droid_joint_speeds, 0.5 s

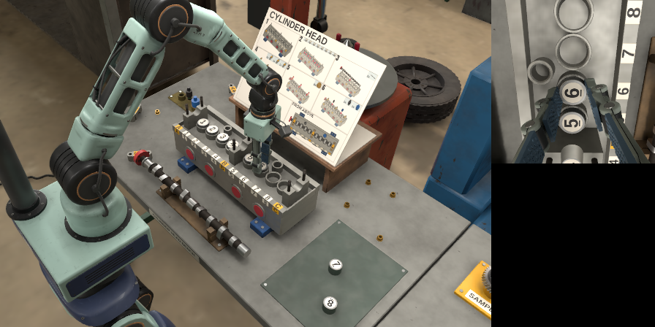R joints 5 33 -1 109 0 39 -113, 496 -43 155, 0 0 -100, -95 -30 0, 34. Torso joints 428. Base. Camera -175 -737 1120, 47 53 -71, 75 -66 0

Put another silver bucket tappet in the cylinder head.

[0.00, 0.00, 0.00, 0.00, 0.00, 0.00, 0.00, 0.64, 0.000, 0.000, 0.000, 0.000]
